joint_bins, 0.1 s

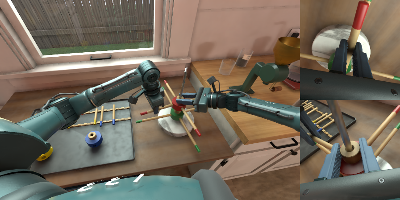R joints 79 17 -115 59 10 38 -112, 571 59 175, 10 93 -34, 99 -11 0, 30. L joints 48 32 -51 97 55 -97 2, 488 152 146, 11 -9 -99, 72 69 2, 11. Torso joints 480. Base. Head 21 45. Camera 103 29 610, 66 25 -71, 36 -93 0

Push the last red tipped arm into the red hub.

128 128 128 128 128 128 128 47 131 129 127 122 132 130 111 0 128 128 128 128 128 128
